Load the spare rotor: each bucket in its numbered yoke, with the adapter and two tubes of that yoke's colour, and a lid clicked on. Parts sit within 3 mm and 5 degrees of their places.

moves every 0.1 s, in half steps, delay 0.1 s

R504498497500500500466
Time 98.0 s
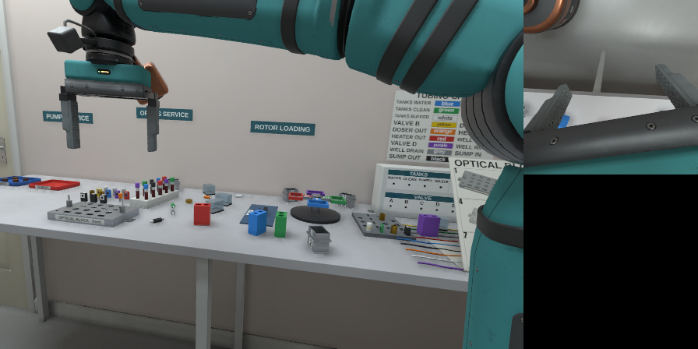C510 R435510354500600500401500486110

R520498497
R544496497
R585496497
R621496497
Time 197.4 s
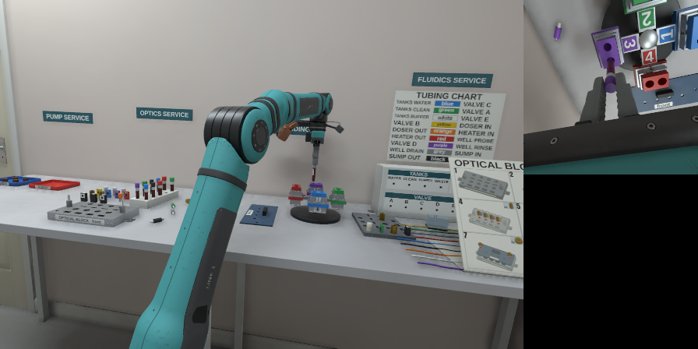C510 R550530505500600500484500401014

R498556498
R497564496
R497564496
R498554498
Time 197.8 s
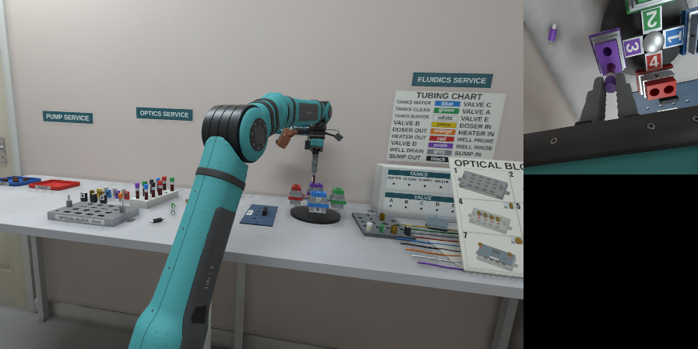C510 R550538505500600500484500401014

R498540498
R498522498
hold
hold
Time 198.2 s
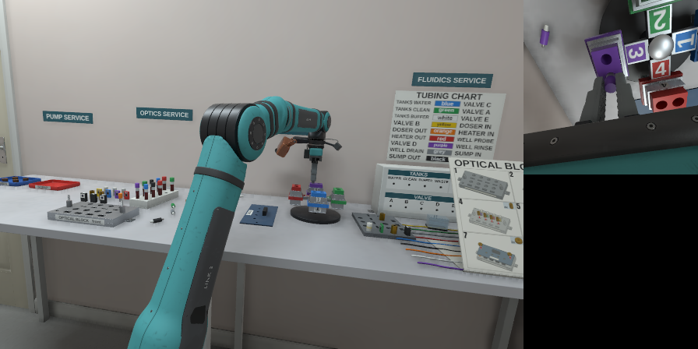C510 R550546505500600500484500401014

R500498498
hold
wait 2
R498498498500500500512
hold
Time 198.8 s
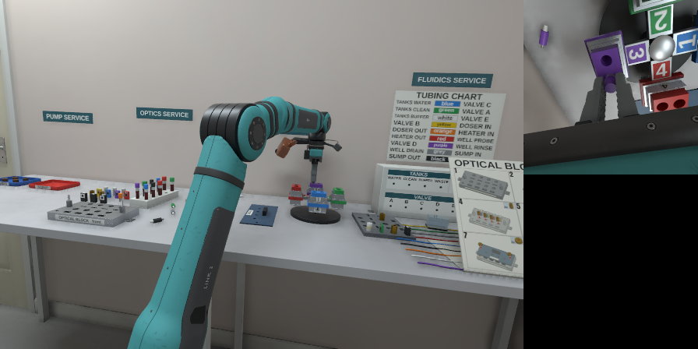C510 R550547505500600500484500401014

hold
hold
R499492496
R499472496
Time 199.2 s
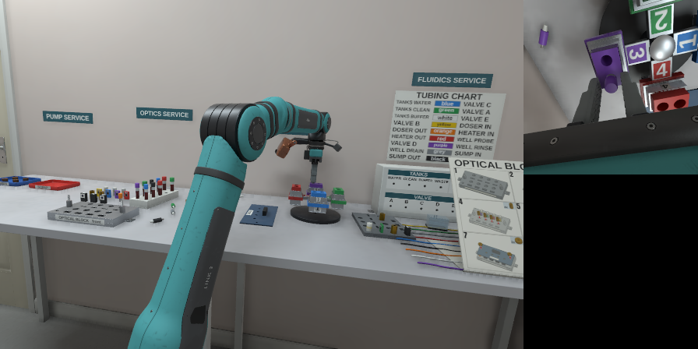C510 R550547505500600500484500401026

R495448497
R475430496
R448428494500502500500
R405446489
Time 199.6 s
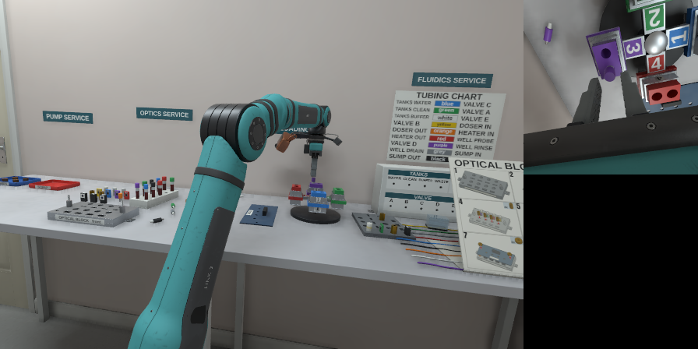C510 R550541505500600500484500401026

R370468486500504500500
R345488482500504500500
R335500482500506500500
R333504480500506500500
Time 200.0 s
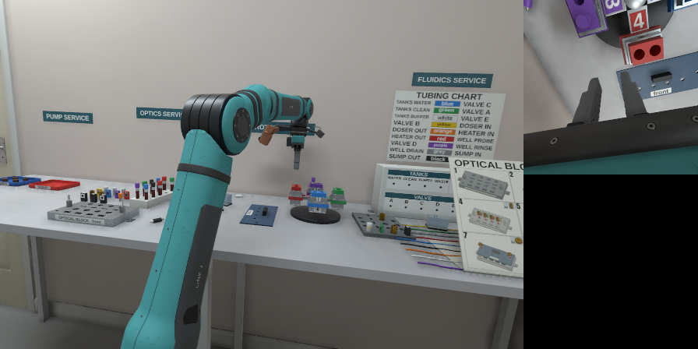C510 R529535503500600500482500402026

R331506480500506500500
R329506481500506502500
R329506481502506502500
R329506481502508502500
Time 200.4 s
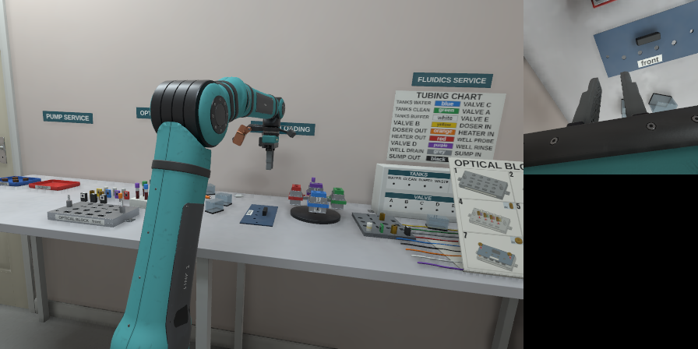C510 R502536501501600499479500402026

R331506480500508502500
R329506483500508502500
R329506483500508502500
R329508483500508502500
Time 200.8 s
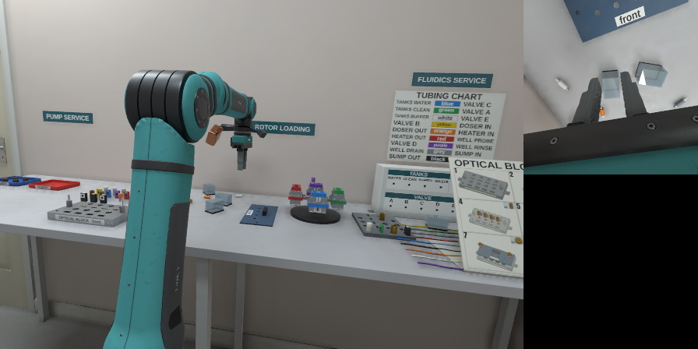C510 R474538498501600500474500403026

R329506481500508502500
R331508480500508502500
R329506481
R331508482500506502500
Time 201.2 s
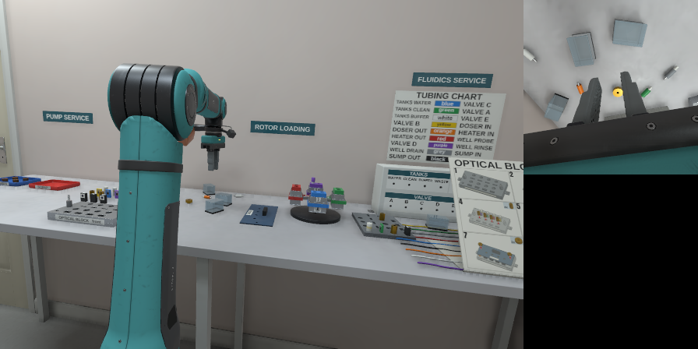C510 R447539495501600500470500405026

R329506483500506502500
R329506483500508502500
R329506483500508502500
R329506483
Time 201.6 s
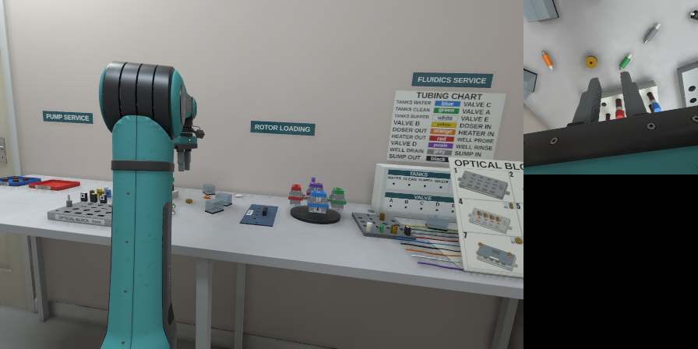C510 R419541493501600500467500406026

R331508482500506502500
R337514483
R350520485500504502500
R385530488
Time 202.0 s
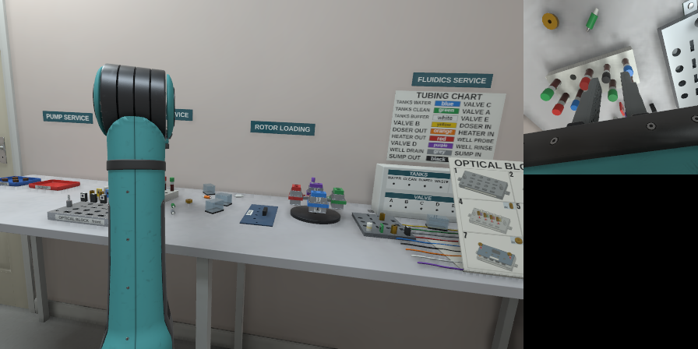C510 R392543490501600500464500407026

R422536492500502502500
R459530494
hold
hold
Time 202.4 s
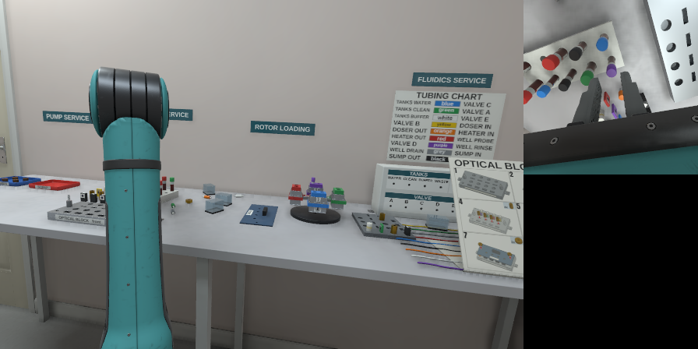C510 R379548489500600500463500407026

hold
R502498500
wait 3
R506498499
hold
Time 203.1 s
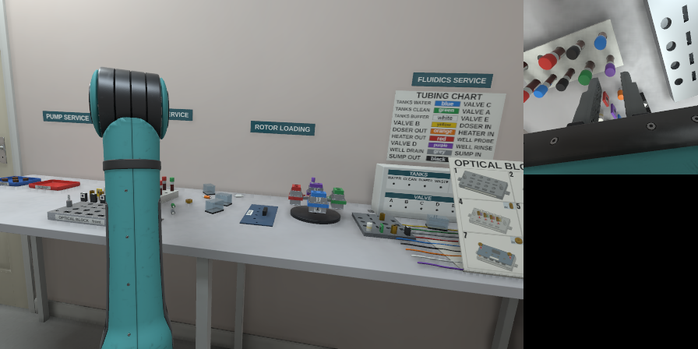C510 R379549489500600500463500407026

R506498499
hold
hold
R502526498
R502550498
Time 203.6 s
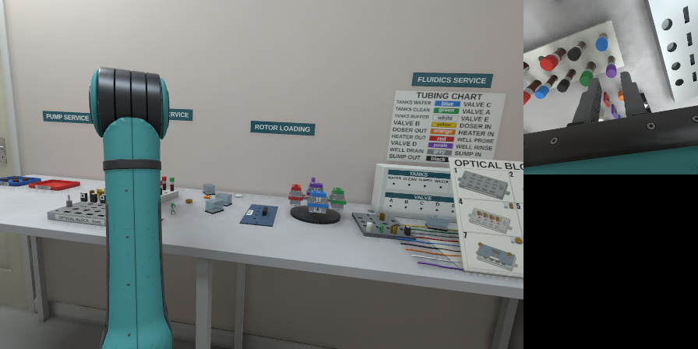C510 R379549489500600500463500407026

R502558498
R502544498
R502524498
hold
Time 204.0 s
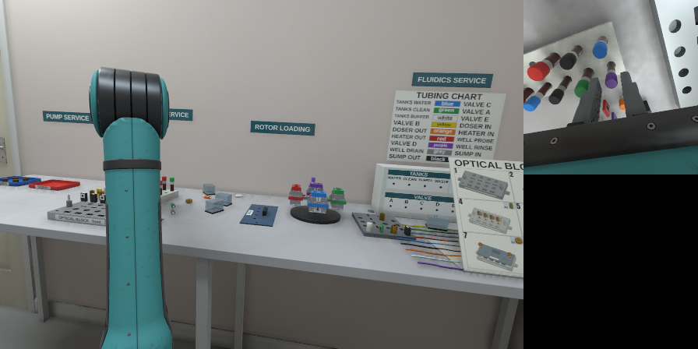C510 R379557489500600500463500407026

hold
hold
hold
R502496498500500500485
hold
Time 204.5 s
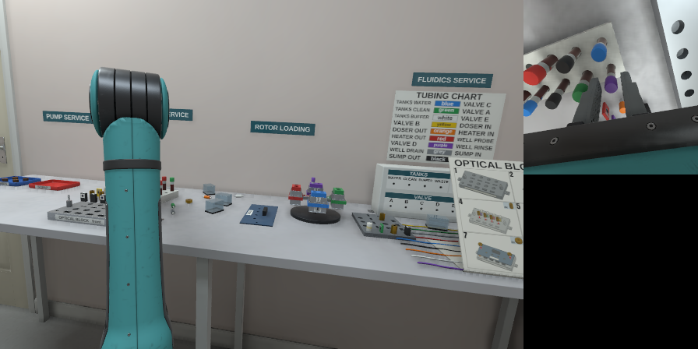C510 R379558489500600500463500407026

hold
hold
R502484498
R502460498
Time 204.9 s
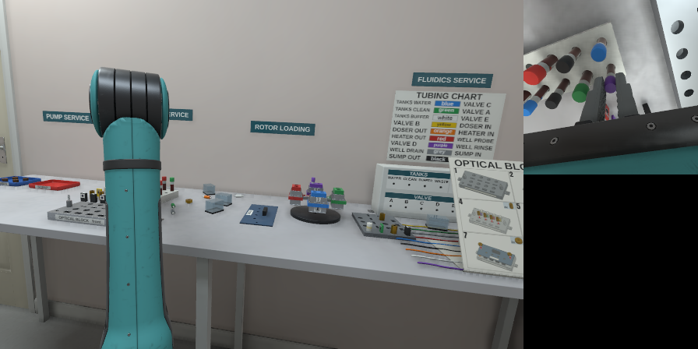C510 R379558489500600500463500407014

R502426498
R502390498
R512374500
R529378502
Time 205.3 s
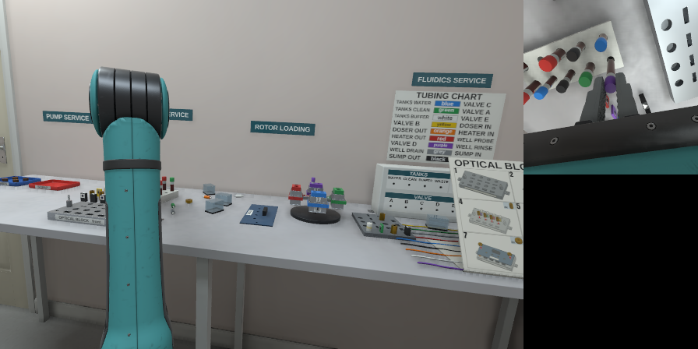C510 R379546489500600500463500407014

R561402504
R600432506500498500500
R635456509500496500500
R658474511
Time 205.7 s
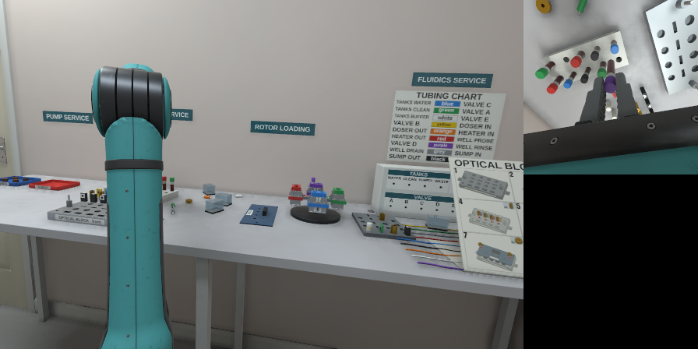C510 R387532489500600500463500407014

R668482512500494500500
R670488514500494498500
R672488513500494498500
R672490513500494498500
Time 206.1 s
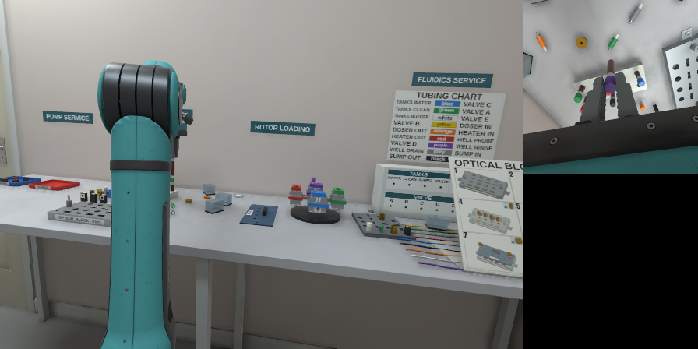C510 R416528492499600500466500406014

R672490513500494498500
R670488514502492498500
R670488514502492498500
R670488514502492498500
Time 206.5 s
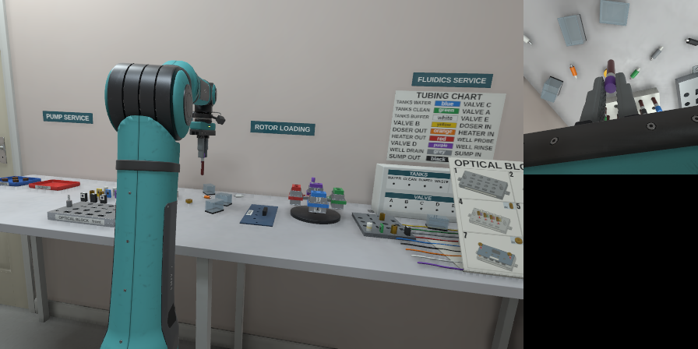C510 R443527494499600500470500405014

R670490514500492498500
R670490514
R670490514500492498500
R672490513500492498500
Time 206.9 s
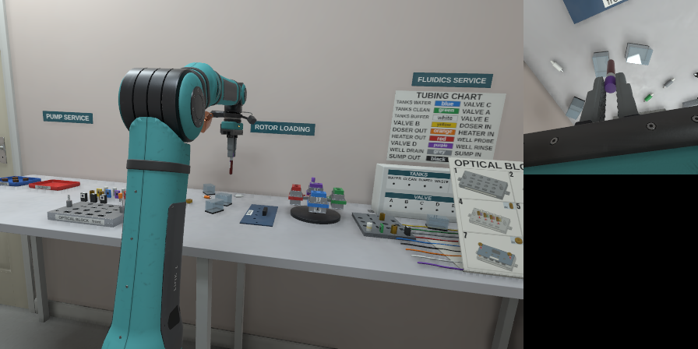C510 R471525497499600500474500404014

R670490512500492498500
R670490514500494498500
R670488514500494498500
R670490514500494498500
